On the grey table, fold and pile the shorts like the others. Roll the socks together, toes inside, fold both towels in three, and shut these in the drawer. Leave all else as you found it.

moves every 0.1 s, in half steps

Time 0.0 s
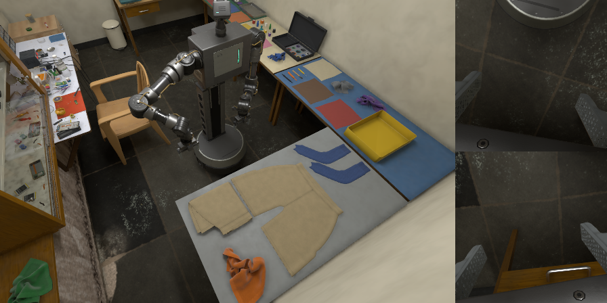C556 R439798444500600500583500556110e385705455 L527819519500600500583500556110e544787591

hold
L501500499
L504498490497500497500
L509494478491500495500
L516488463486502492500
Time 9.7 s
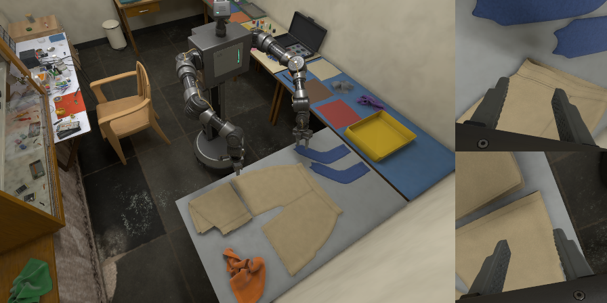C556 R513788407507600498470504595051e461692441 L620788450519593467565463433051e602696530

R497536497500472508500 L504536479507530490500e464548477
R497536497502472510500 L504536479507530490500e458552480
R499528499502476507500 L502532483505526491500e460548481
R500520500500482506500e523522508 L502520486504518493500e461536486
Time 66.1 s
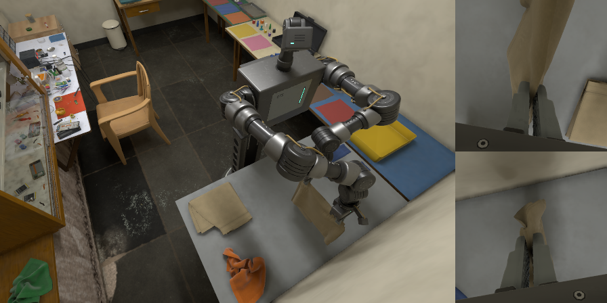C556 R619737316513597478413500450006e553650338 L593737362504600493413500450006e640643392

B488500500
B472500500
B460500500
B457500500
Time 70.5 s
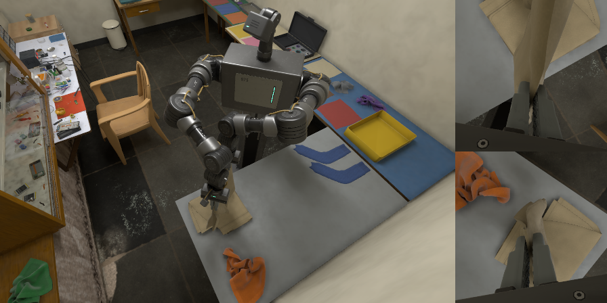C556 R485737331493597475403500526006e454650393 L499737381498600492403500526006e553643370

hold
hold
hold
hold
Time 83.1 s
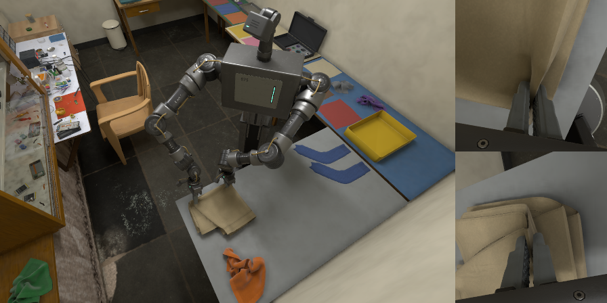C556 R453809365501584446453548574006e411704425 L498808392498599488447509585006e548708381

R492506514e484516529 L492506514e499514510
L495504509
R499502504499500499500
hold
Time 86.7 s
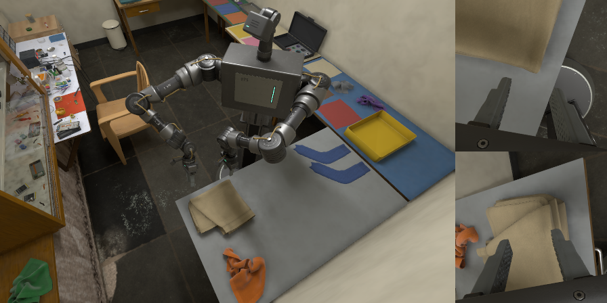C556 R449777380502583445453550573046e394684437 L501777400497599488447509584046e545682374

B500500523
L504500498 B500500530
B500500538
R504498498 B500500544
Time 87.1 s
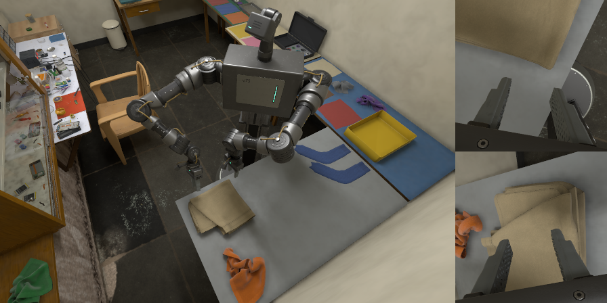C556 R459777371507583445447550569046e399684424 L509777396498599488440509579046e555682374

B500500550
B500500556
B500500562
R501500499 B500500566
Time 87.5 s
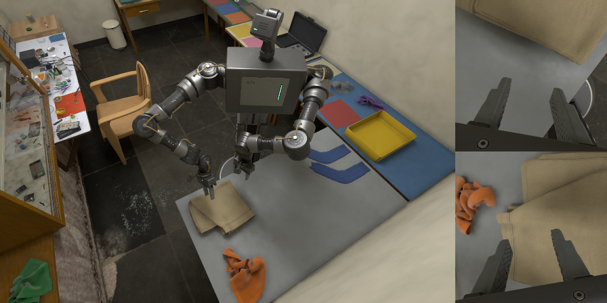C556 R479777359516583447436550559046e411684401 L524777392501599487427509568046e573682378

L503500500 B500500571
B500500574
R501500501 B500500578
B500500580
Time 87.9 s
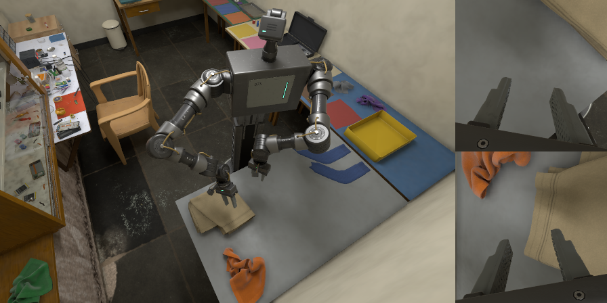C556 R509777348528583452425550543046e433684373 L545777390503599488414509550046e596682387

B500500582
B500500582
B500500583
B500500582
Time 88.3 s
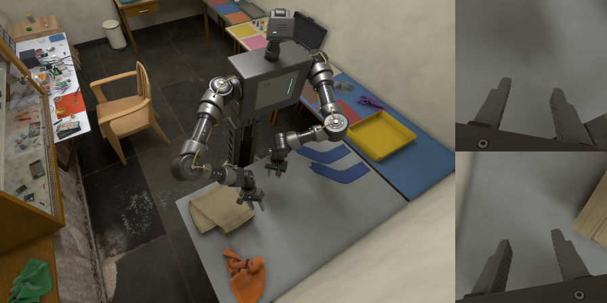C556 R544777344539583460416550523046e464684349 L568777393506599489404509527046e618682404

B500500580
B500500579
B500500577
B500500575
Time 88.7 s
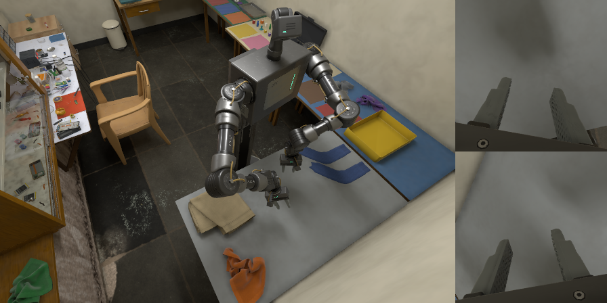C556 R573777347546583469413550505046e498684334 L587777401508599491401509506046e635682424

B500500570
B500500565
B500500559
B500500553
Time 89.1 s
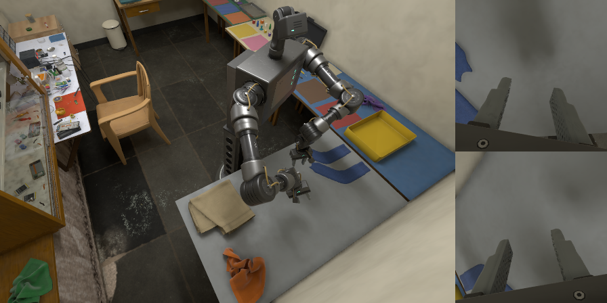C556 R604777358552583481415550485046e529684329 L605777413510599493402509483046e645682444

B500500548
L499498499 B500500542
R497500500 B500500534
B500500527
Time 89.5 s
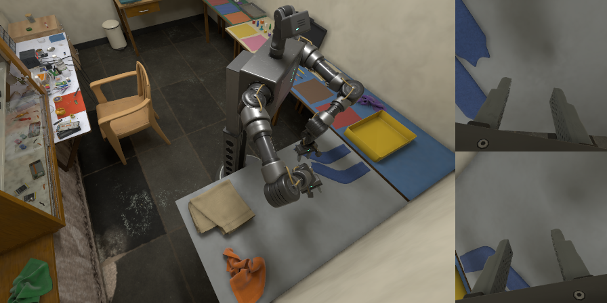C556 R620777367554583488417550474046e549684328 L613777422511599494405509470046e649682457

B500500520
R499498499 B500500512
R499498499 L499500499
hold
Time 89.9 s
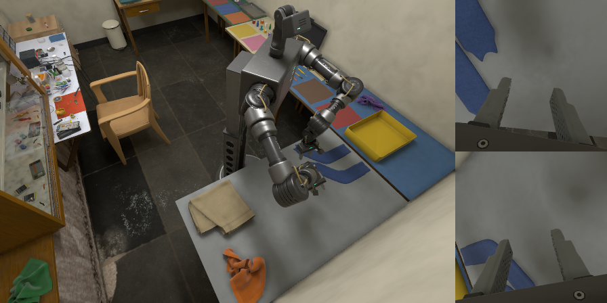C556 R624777370554583490419550470046e555684328 L616777425511599495406509466046e650682462

hold
hold
hold
hold
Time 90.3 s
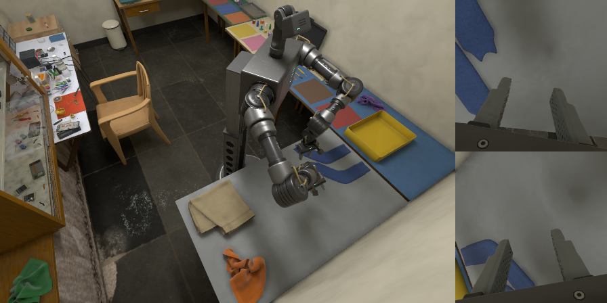C556 R624777370555583490419550470046e555684328 L615777424511599495406509467046e650682461

R505498510500496503504 L517496502
R508494518500492506500 L538494503497498500500
R515490531500488508500 L564490505493496502500
R520488540502484513500 L584488507493496502500
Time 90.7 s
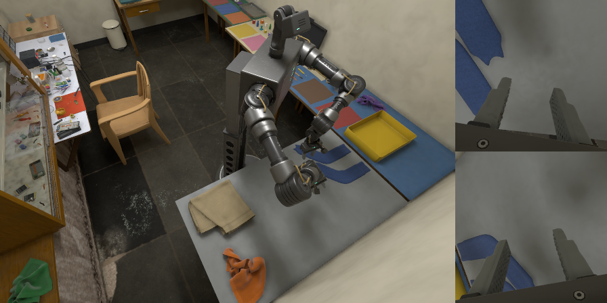C556 R625776373552585493419547466050e559683329 L622776425511599493407508465046e655680466

R521488547502482516500 L592486510493496502500
R521486547500482514500 L592486507492496500500
R518488548500482514500 L591486506492496500500
R518488548500482514500e563474526 L589488504492496500500
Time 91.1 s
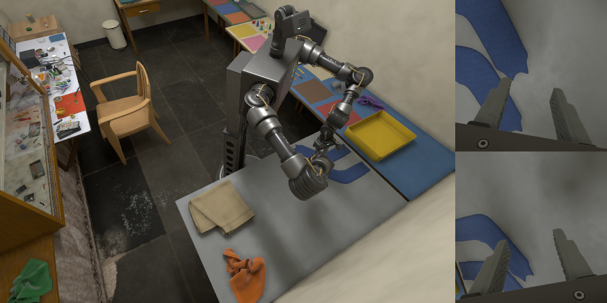C556 R629773382544590499419539456050e571678334 L641773426511599488408506462046e665677478

R520488549500482514500e565472531 L589490504493496502500
R520490549500480514500 L591490506493496502500
R520490552503480514500 L594488506492496500500
R520490552503482514500 L591490506490496502500
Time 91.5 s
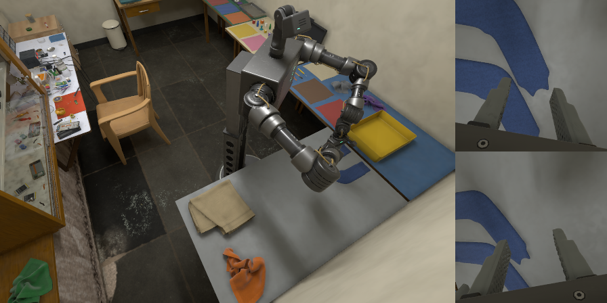C556 R633771392535594506422532446050e583674341 L659771428510598483409503460046e673675489

R520492552500482514500 L591492506490496502500
R520492552499482513500 L591492506492496500500
R521492553499480513500 L592492504491496497500
R521494553496480513500 L591494503490498496500
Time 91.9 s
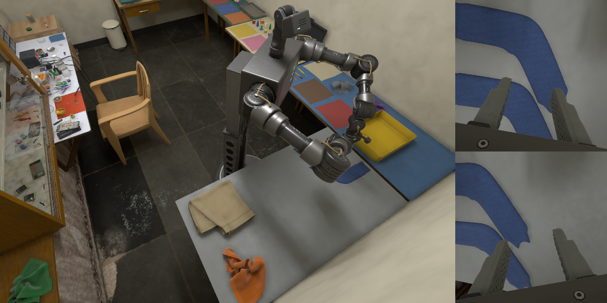C556 R637769403525596509427525436050e594672349 L677770429511597478410500457046e677674498

R520494552493480513500e560480562 L591494503489498495500e512496531
R520494555492480512500 L593494503489496495500e509494525
R522494556492480512500 L595494504489496495500e508500524
R520496557493480513500 L593494503489496495500
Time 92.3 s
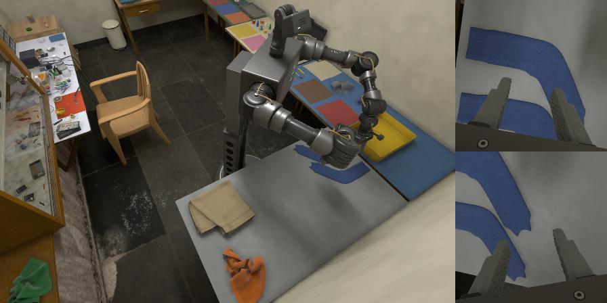C556 R641768414516599507435516425050e605668362 L696768429514594471411500455046e679673504

R522494556492480514500 L592496501490498493500
R523494557492482512500 L593494500490498493500
R523496560492480512500 L595496501489496495500
R522496556492480512500 L591496503489496495500
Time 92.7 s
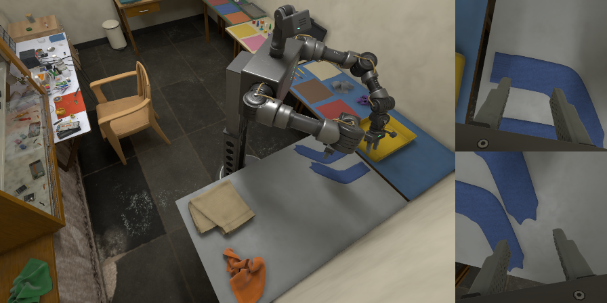C556 R645768425506600503445506417050e614667378 L715768430518592464411500454046e679676505

R518496548493484510500 L575496502491498495500
R514498535496490507500 L554498501494498495500
R505498518499494504500 L527498498
R500500506 L508498497
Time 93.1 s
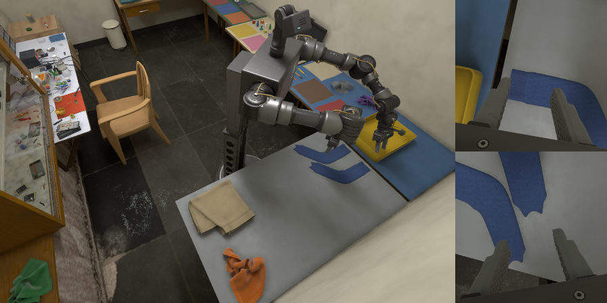C556 R648767433500600500452500412050e618667389 L727767431521589460412500452046e678678504

hold
hold
hold
R500502500 L501504501
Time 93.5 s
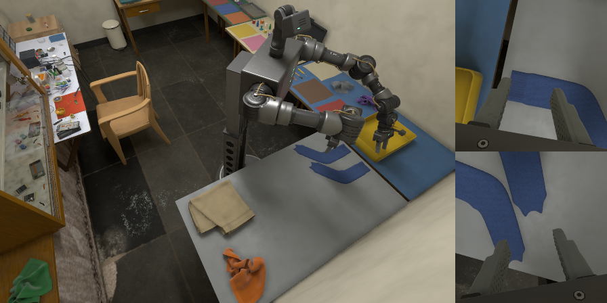C556 R648767433500600500453500412050e618667389 L727767430522589460412500452046e678678504

R500510500e501508501 L500512500e500510500
R500524500e500520503 L499524499e500524500
R500538500e500536503 L499536499e501538501
R500548500e500546500 L501548501e500548500
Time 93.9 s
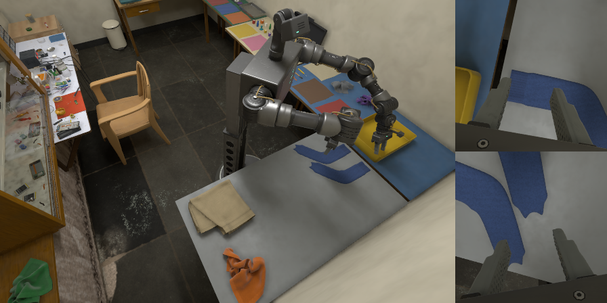C556 R648772433500600500453500412050e619671390 L727772430522589460412500452046e678683503

R500560500e501556501 L501560501e499556499
R500558500e501556501 L500558500e499554499
R500550500e500550500 L499550499e500550500
R500546500e500548500 L499546499e500548500
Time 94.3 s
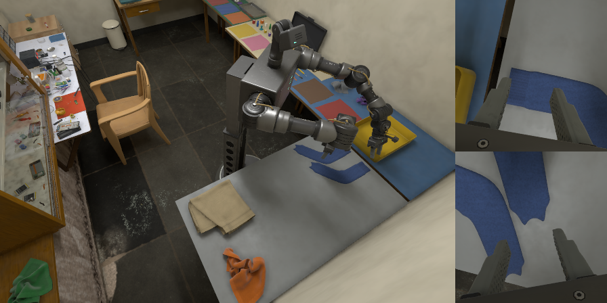C556 R648783433500600500453500412050e619682390 L727783430522589460412500452046e678694503

R499544501e500548500 L500546500e501546501
R499548501e500550500 L500548500e500548500
R500550500e500550500 L500550500e501550501
R499550499e500550500 L500550500e500550503
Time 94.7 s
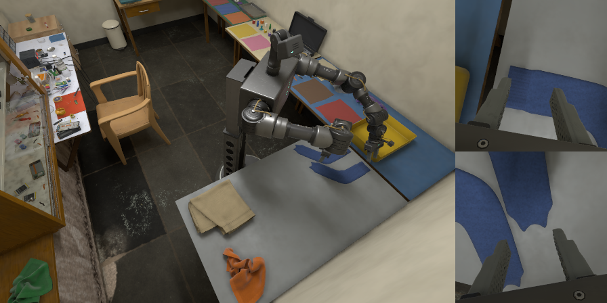C556 R648792433500600500453500412050e619692390 L727792430522589460412500452046e678704503

R500546500e500548500 L500548500e500548503
R500546500e500548500 L499546501e501548501
R500546500e500546500 L499544501e501546501
R499542499e500542500 L500540500e501542501
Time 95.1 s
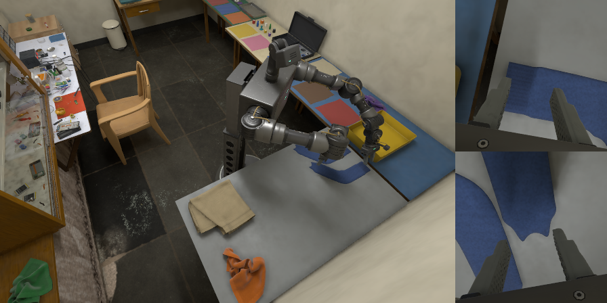C556 R648801433500600500453500412050e619701390 L727802430522589460412500452046e678713503

R500532500e499536499 L500532500e503536503
R500518500 L500518500
hold
hold
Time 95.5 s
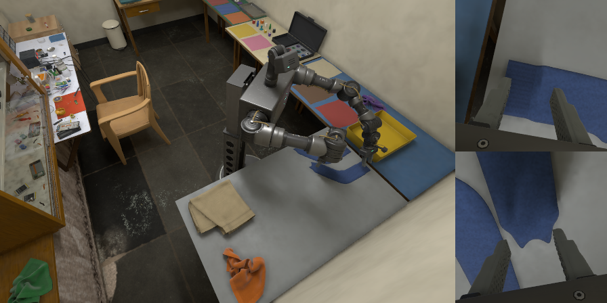C556 R648807433500600500453500412050e618706389 L727807430522589460412500452046e678718504

hold
hold
hold
R501508499 L501508499
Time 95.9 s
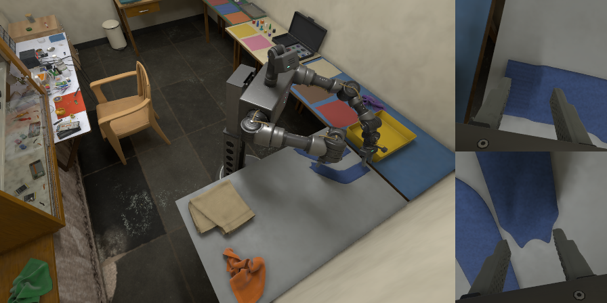C556 R648807433500600500453500412050e618706390 L727807430522589460412500452046e678718504

R501516499 L501514499
R501526499 L501524496499500501500
R503532497 L504530496
R504534496 L504534496
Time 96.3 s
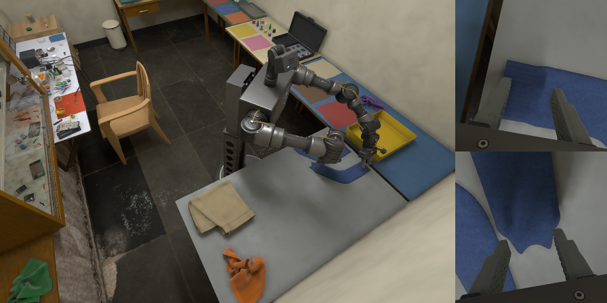C556 R649812432500600500453500412050e619710390 L728811430521589460412499452046e677722501

R504534496 L504532496
R503528497499500499500 L503526497
R501522499 L501518499
L500510497
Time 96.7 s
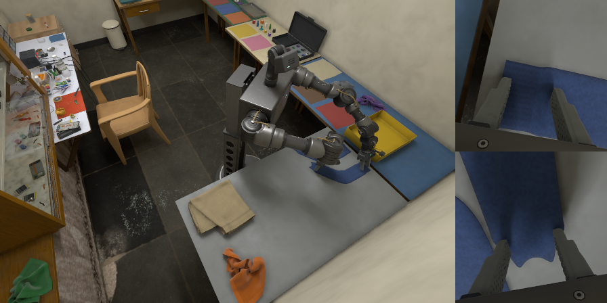C556 R649818432500600500453500412050e619714391 L728817429521589460412499452046e675726498

R501504499
hold
hold
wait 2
R499504501 L500502500
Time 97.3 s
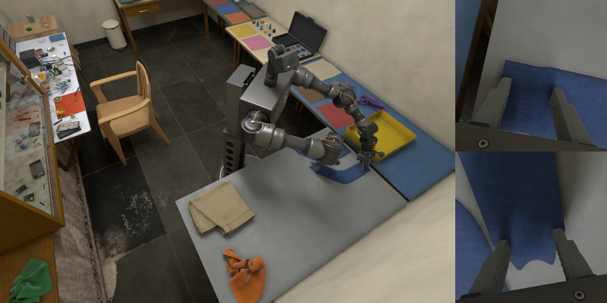C556 R649818432500600500453500412050e619714391 L728817429521589460412499452046e674727498

R500506500 L500506500
R500506500 L500508500
R500504500 L500508500
R499506501 L500506500
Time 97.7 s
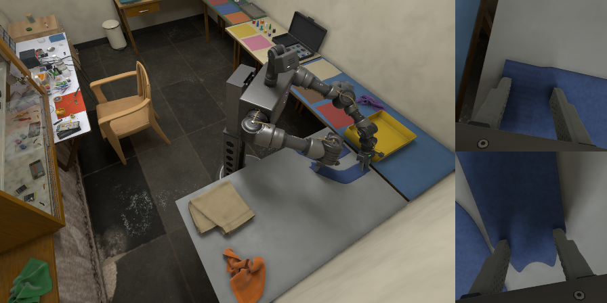C556 R650819432500600500453500412050e619715392 L728819429521589460412499452046e674728497

R500506500 L500506500
R500506500 L500508500500500500497
R500504500 L497508500
R500506500 L497510500
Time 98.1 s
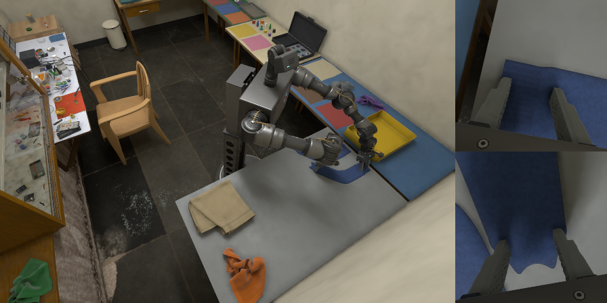C556 R649820432500600500453500412050e619716392 L728819429522589460412500452046e673729496

L497510500500500500490
hold
L499510501501500501509
hold
